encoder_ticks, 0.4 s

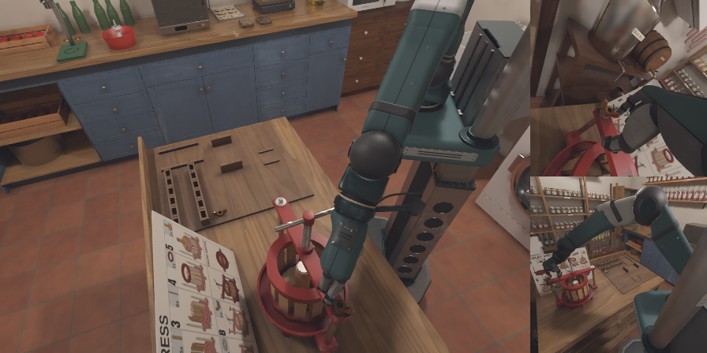R joints -70 35 88 16 0, 280 632 262, 2 5 -100, 35 94 6, 30, tips 15 16 125, 16 80 125, 7 43 74. Torso joints 753. Base. Camera 330 876 774, 18 -68 -71, -98 -21 -5
1257,2452,3053,2229,2047,30,15,16,125,16,80,125,7,43,74,753,0,0,2048

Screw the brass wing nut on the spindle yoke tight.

1247,2413,3121,2200,2049,29,15,16,125,15,76,125,7,43,74,753,0,0,2048
